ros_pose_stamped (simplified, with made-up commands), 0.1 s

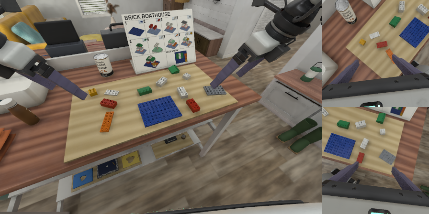R 488 -276 155, 31 15 -94, 43 -90 0, 128. L 467 278 155, 31 -15 -94, -43 -90 1, 128. Base. Camera 149 -6 404, 66 -5 -75, -8 -100 0
right_pose: {position: {x: 0.4879, y: -0.2759, z: 0.1552}, orientation: {x: -0.961, y: -0.215, z: -0.168, w: 0.039}}
right_gripper: {position: 0.1280}
left_pose: {position: {x: 0.4672, y: 0.2779, z: 0.1546}, orientation: {x: 0.961, y: -0.215, z: 0.170, w: 0.041}}
left_gripper: {position: 0.1280}
base: {forward: 0.0000, left: 0.0000, turn_left: 0.000}

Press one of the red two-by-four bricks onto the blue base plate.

right_pose: {position: {x: 0.4871, y: -0.2765, z: 0.1556}, orientation: {x: -0.961, y: -0.215, z: -0.169, w: 0.039}}
left_pose: {position: {x: 0.4664, y: 0.2774, z: 0.1552}, orientation: {x: 0.961, y: -0.215, z: 0.170, w: 0.040}}
base: {forward: 0.0447, left: 0.0008, turn_left: 0.033}
